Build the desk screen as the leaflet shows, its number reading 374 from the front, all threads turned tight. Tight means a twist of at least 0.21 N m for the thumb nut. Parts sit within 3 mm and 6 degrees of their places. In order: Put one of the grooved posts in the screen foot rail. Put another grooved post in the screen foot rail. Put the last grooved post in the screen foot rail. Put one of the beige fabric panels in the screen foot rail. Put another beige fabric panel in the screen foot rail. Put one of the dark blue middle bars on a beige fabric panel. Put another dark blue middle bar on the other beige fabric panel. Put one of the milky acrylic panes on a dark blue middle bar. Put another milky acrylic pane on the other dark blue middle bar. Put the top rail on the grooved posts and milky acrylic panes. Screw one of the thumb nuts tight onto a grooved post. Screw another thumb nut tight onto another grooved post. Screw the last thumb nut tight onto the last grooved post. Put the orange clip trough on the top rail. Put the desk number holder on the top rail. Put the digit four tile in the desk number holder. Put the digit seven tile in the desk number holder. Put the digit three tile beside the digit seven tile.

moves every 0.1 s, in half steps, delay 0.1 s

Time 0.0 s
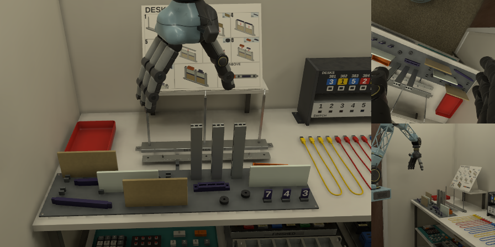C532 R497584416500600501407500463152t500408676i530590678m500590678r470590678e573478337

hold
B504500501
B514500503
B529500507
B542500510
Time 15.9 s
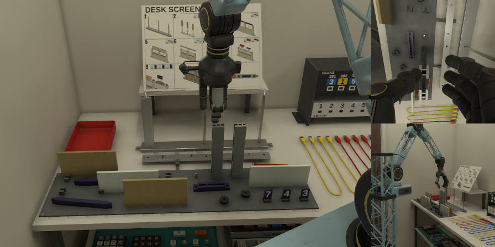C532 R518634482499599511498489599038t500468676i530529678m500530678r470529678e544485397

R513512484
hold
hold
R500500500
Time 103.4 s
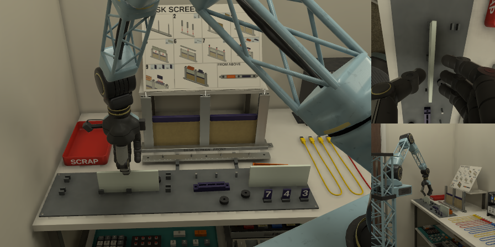C532 R451667464499600509497491600024t500475676i530523678m500523678r470523678e493513391

hold
hold
R500518500t500504499i500497500m500496499r500497500
R500536500t500502499i500499500m500499499r500499500
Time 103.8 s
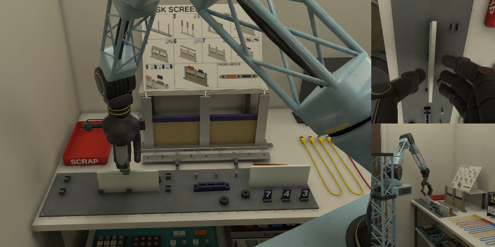C532 R451666464499600509497491600024t500475676i530523678m500523678r470522678e493513391

R500544500t500506498i500498499m500497499r500498499
R500536500t500503500i500498500m500498500r500498500
R500520500t500501500i500499500m500500501r500499500
Rt500504499i500498500m500498500r500497500
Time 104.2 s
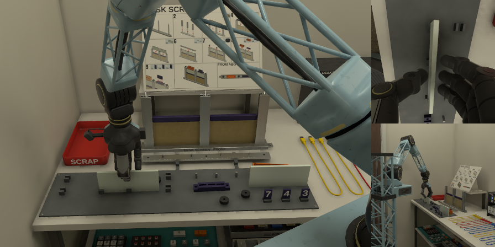C532 R451674464499600509497491600017t500479675i530520677m500520678r470520677e491517394

R500500500t500500501i500499500m500499500r500499500
Rt500502500
Rt500499501
Rt500503500i500497500m500496500r500497500
Rt500504500i500496500
Rm500496500r500496500
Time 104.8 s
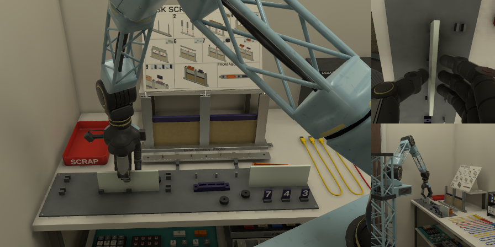C532 R451675464499600509497491600013t500481676i530518678m500517678r470518678e490518394

Rt500504500i500496500m500496500r500496500
Rt500504500i500496500m500496500
Rt500504500m500496500r500496500
Rt500499500i500496500m500501500r500496500
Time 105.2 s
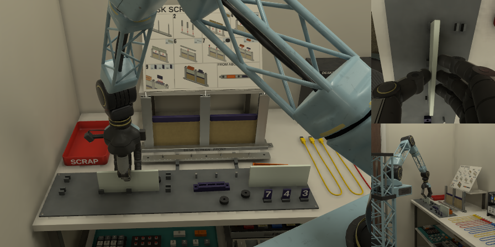C532 R451675464499600509497491600006t500485676i530514678m500514678r470514678e490518394

Rt500502499i500499500m500499499r500499500
Rt500506497i500498499m500497498r500499499
Rt500512495i500497498m500494498r500497498
Rt500512495i500496498r500496498
R500498500i500495498
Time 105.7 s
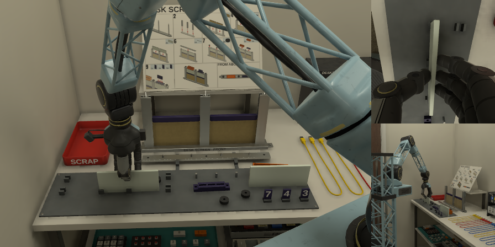C532 R451675464499600509497491600004t500485675i530513678m500513678r470513678e490518394

R500486500m500494498r500495498
R500472500
R503452503
R508438508
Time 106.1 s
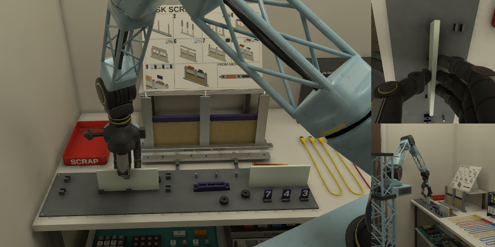C532 R451672464499600509497491600003t500486675i530513678m500513678r470513678e491516393

R522426526
R537424541
R549428560
R550432568
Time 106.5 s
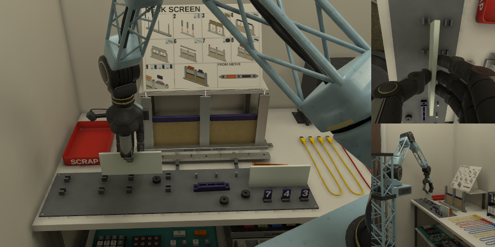C532 R456656470499600509497490600003t500486675i530513678m500513678r470513677e500507392

R549434571e536482518
R550434572
R549434571
R546432574
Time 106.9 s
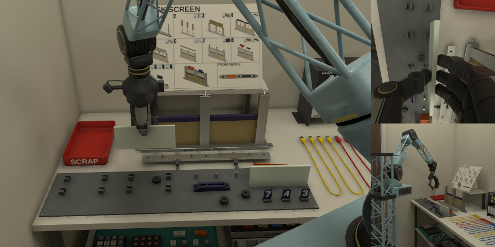C532 R465644483499600509497491600003t500486675i530513678m500513678r470513677e506504395

R543430571
R543430571
R543430571
R541430572
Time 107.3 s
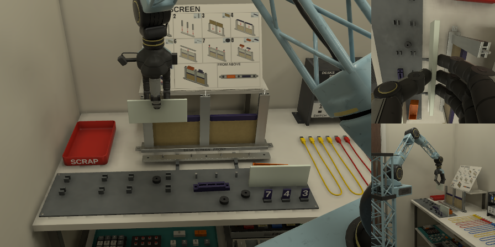C532 R475630498499600509497491600003t500486675i530513678m500513678r470513677e513501400

R538432571
R536440572
R532458567
R526480558
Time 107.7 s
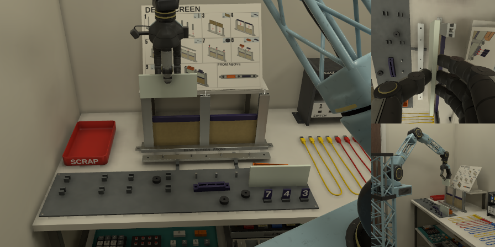C532 R483616513499600509497491600003t500486675i530513678m500513678r470513677e519502406

R518510542
R510532528
R504538516
R502530506
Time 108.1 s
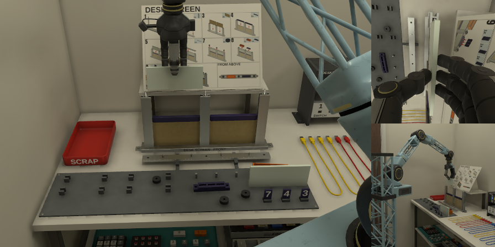C532 R487617522499600509497491600003t500486675i530513678m500513678r470513677e520507413

R502514499
hold
hold
hold
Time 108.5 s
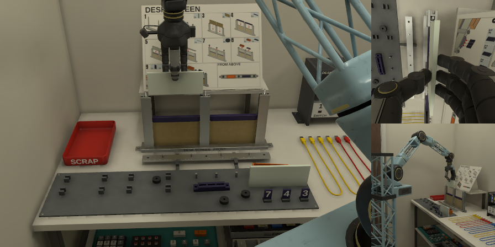C532 R487621523499600509497491600003t500486675i530513678m500513678r470513677e520509414

R502502499502502499500
R501504497504502500500
R501506497504500500500
R499506498
R500508500
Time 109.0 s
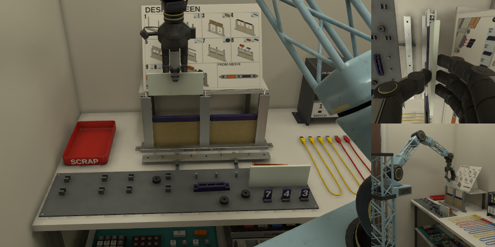C532 R488622523499599512498488599003t500486675i530513678m500513678r470513677e519508413

R497510499
R499508498
R500508500
hold
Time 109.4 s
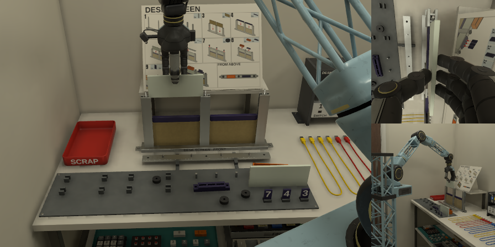C532 R487623523499599512498488599003t500486675i530513678m500513678r470513677e519509414

R500502500
hold
hold
hold
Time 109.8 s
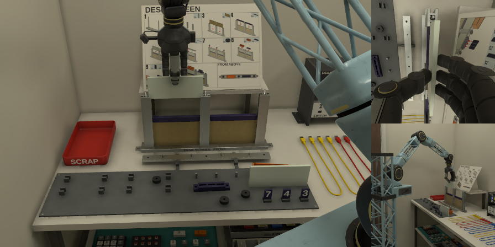C532 R487624523499599512498488599003t500486675i530513678m500513678r470513677e519509414

R502514499
R502530499
R500550500
R500556500
R500558500
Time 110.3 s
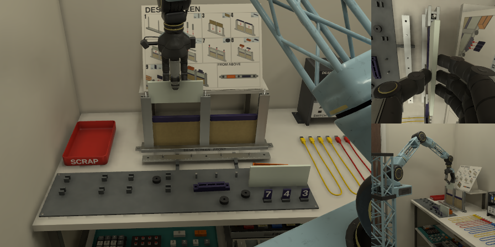C532 R487630523499599512498488599003t500486675i530513678m500513678r470513677e518511416

R502550499
R502536499
R502524499
R500510500e489508500
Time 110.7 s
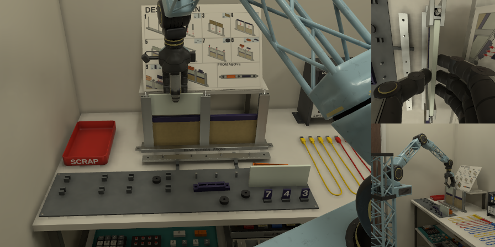C532 R487641523499599511498489599003t500486675i530513678m500513678r470513677e516515419

Rt500509496e490504498
hold
hold
R500502500t500507497i500496498m500495498r500496498
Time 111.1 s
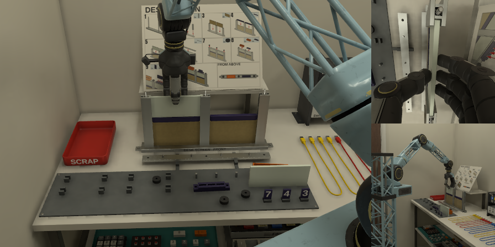C532 R487642523499599512498488599003t500486675i530513678m500513678r470513677e515516419

Rt500502499i500499499m500498499r500499499
Rt500499500i500501500m500501500r500501500
R500496500
R500482500t500499500i500501500m500501500r500501500
R500466500t500499500i500501500m500501500r500501500
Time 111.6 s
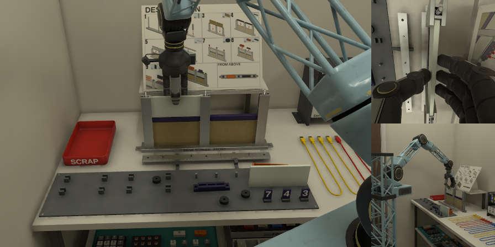C532 R487642523499599512498488599006t500484676i530514678m500514678r470514677e515516419

R501458497t500497500i500503500m500503500r500503500
R505466496t500493500i500507500m500507500r500507500
R515480485t500492500m500507500
R530490472
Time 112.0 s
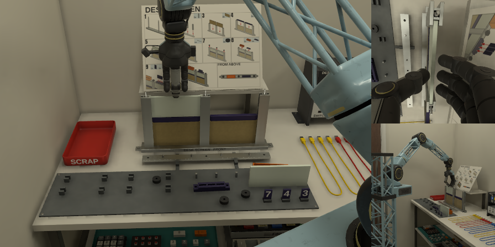C532 R488635522499599512498488599014t500481676i530518678m500518678r470518677e516513416

R547494457i500503500
R562502446r500502500
R575508441m500501500
R582512436
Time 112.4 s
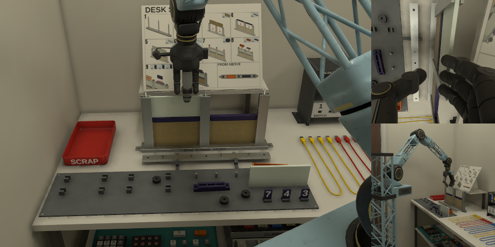C532 R501635511499599512498488599022t500476676i530522678m500522678r470522678e523502410

R588516435497500499500
R590520436
R589524439497502499500
R590528441
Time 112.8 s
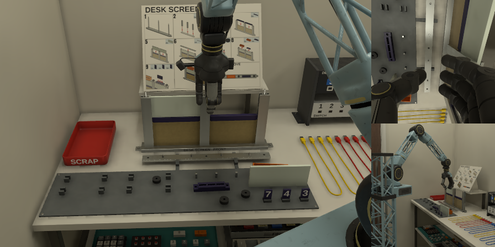C532 R517639500499599512498488599023t500476676i530522678m500522678r470523678e530496406

R589530443
R591532447
R591536447
R590540450497500499500
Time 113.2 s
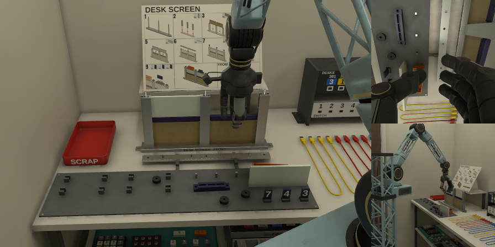C532 R536645488499599511498489599023t500476676i530522678m500522678r470523678e539491404

R588544452
R587548453
R582550453
R577552455498502501500
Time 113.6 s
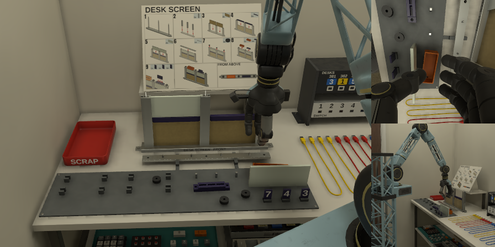C532 R554655478500599510498490599023t500476676i530522678m500522678r470523678e549490407

R561550459
R544542464
R525530472
R515522479
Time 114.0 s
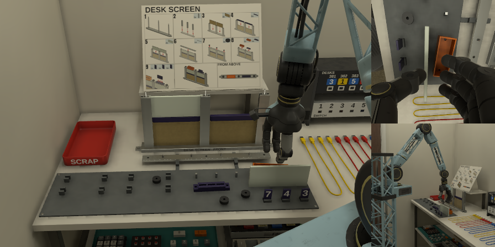C532 R566665470500600510499490600023t500476676i530522678m500522678r470523678e559492413

R506512489
hold
R500498500
hold
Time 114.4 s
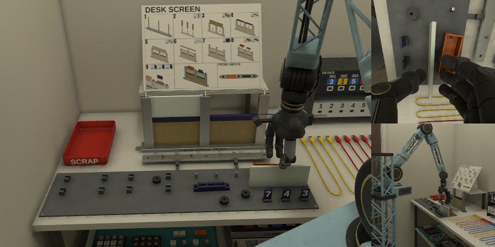C532 R567667468500600510499490600023t500476676i530522678m500522678r470523678e561493415

R500502500t500501500i500499500m500499500
R500518500t500504500i500496500m500496500r500496500
R500534500
R500540500
R499536498t500502499i500499500r500500501
